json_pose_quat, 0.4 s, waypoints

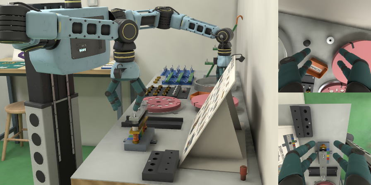R 404 -178 992, 0 0 -100, -94 -35 0, 45, tips 19 -31 131, 19 30 131, -19 30 131, -19 -30 131. L 447 541 904, 1 0 -100, 50 -87 1, 70, tips 19 43 131, 19 -43 131, -19 -43 131, -19 43 131. Base. Camera 1009 -1029 1302, -53 81 -25, 84 54 -4
{"right": {"position": [0.404, -0.178, 0.992], "rotation": [0.000, -0.821, 0.572, -0.002], "gripper": 0.045, "thumb": [0.019, -0.031, 0.131], "index": [0.019, 0.030, 0.131], "middle": [-0.019, 0.030, 0.131], "ring": [-0.019, -0.030, 0.131]}, "left": {"position": [0.447, 0.541, 0.904], "rotation": [0.002, 0.966, 0.259, 0.004], "gripper": 0.070, "thumb": [0.019, 0.043, 0.131], "index": [0.019, -0.043, 0.131], "middle": [-0.019, -0.043, 0.131], "ring": [-0.019, 0.043, 0.131]}, "base": [0.000, 0.000, 0.000]}

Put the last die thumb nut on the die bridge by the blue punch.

{"right": {"position": [0.404, -0.184, 0.995], "index": [0.019, 0.031, 0.131], "middle": [-0.019, 0.031, 0.131]}, "left": {"position": [0.448, 0.538, 0.907], "rotation": [0.001, 0.961, 0.276, 0.000], "gripper": 0.054, "thumb": [0.019, 0.031, 0.131], "index": [0.019, -0.031, 0.131], "middle": [-0.019, -0.030, 0.131], "ring": [-0.019, 0.031, 0.131]}}
